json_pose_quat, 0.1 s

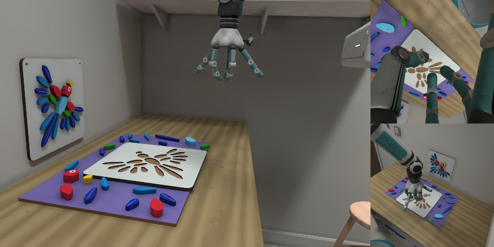R 486 -150 299, 0 0 -100, 0 100 0, 27, tips 0 -22 147, 109 -36 132, 12 17 146, -13 17 146, -109 -36 132. Base. Camera 256 752 350, 36 -90 -23, -92 -38 5
{"arm": {"position": [0.486, -0.150, 0.299], "rotation": [0.000, 0.000, 1.000, -0.001], "gripper": 0.027, "thumb": [0.000, -0.022, 0.147], "index": [0.109, -0.036, 0.132], "middle": [0.012, 0.017, 0.146], "ring": [-0.013, 0.017, 0.146], "little": [-0.109, -0.036, 0.132]}, "base": [0.000, 0.000, 0.000]}

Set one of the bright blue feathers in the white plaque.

{"arm": {"position": [0.487, -0.152, 0.298], "rotation": [-0.001, 0.000, 1.000, 0.000], "gripper": 0.029, "thumb": [0.000, -0.023, 0.146], "index": [0.113, -0.037, 0.129], "middle": [0.013, 0.018, 0.147], "ring": [-0.014, 0.018, 0.147], "little": [-0.112, -0.036, 0.129]}, "base": [0.030, -0.043, 0.070]}
